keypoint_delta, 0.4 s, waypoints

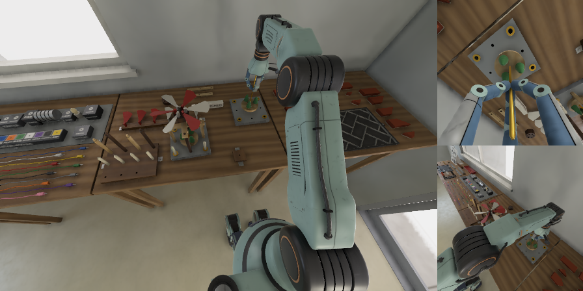R 176 485 629, 0 100 0, -83 0 -55, 2, tips 0 -8 146, 8 5 145, -8 5 146. Base. Camera 673, 0 86 51, 100 0 0

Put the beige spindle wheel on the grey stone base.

R504504514496501500504501505t500506497i492496496m507496496 B500500500
